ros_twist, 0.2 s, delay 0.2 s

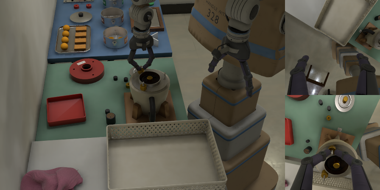R 327 -201 183, 0 0 -100, -93 36 0, 9, tips 0 -13 145, 0 13 145. L 331 223 381, 0 0 -100, 0 -100 0, 126, tips 0 75 146, 0 -74 147. Base. Camera 1102 774 1103, -47 -59 -65, -78 63 0

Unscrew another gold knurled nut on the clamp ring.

right_twist: {linear: {x: 0.004, y: 0.002, z: 0.001}, angular: {x: 0.03, y: -0.01, z: 2.21}}
right_gripper: {position: 0.000}
right_thumb: {thumb_x: 0.000, thumb_y: 0.000, thumb_z: 0.000}
right_index: {index_x: 0.000, index_y: 0.000, index_z: 0.000}
left_twist: {linear: {x: 0.000, y: 0.002, z: 0.000}, angular: {x: 0.00, y: 0.00, z: 0.00}}
left_gripper: {position: 0.126}
left_thumb: {thumb_x: 0.000, thumb_y: 0.000, thumb_z: 0.000}
left_index: {index_x: 0.000, index_y: 0.000, index_z: 0.000}
cmd_vel: {linear: {x: 0.000, y: 0.000}, angular: {z: 0.00}}
